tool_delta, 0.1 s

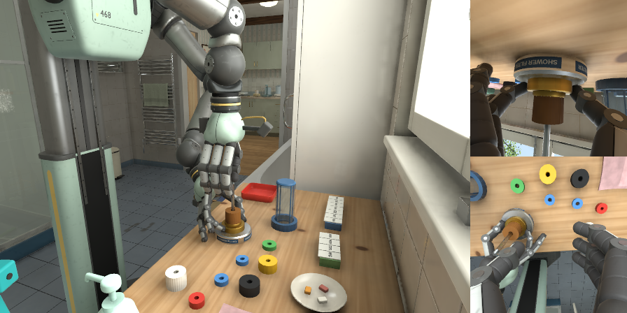R -18 202 563, 0 100 0, -37 0 -93, 64, tips 0 -41 145, 23 40 146, 0 40 147, -23 40 146. L -13 350 667, 52 62 -58, 74 0 67, 52, tips 0 37 144, 23 -78 145, 0 -33 146, -23 -78 145. Base. Camera 385, 0 25 97, 100 0 0

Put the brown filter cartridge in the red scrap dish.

R487447498500500500501t500499500i500500500m500500500r500500500 L503500501500500500485t500468490i500500500m500545481r500500500 B500500500
